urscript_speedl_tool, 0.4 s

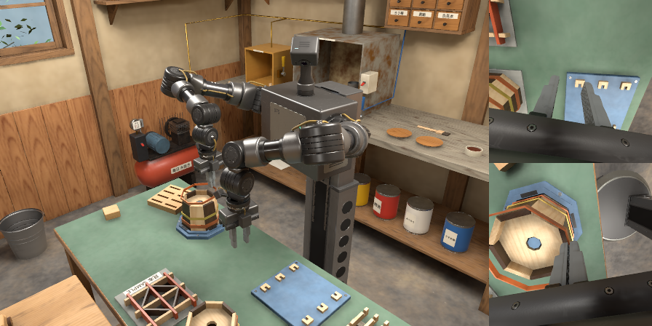R -154 756 1322, 4 100 3, 75 -5 65, 1. L -38 743 945, 0 100 0, 85 0 53, 32. Base. Camera 920, -2 45 89, 100 3 0

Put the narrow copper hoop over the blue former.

speedl(in_tool([0.001, -0.007, 0.047, -0.02, 0.00, -0.02]), a=5) # right
rq_move(197) # right
speedl(in_tool([0.000, 0.000, 0.000, 0.00, 0.00, 0.00]), a=5) # left
rq_move(180) # left
set_base([0.000, 0.000, 0.000])
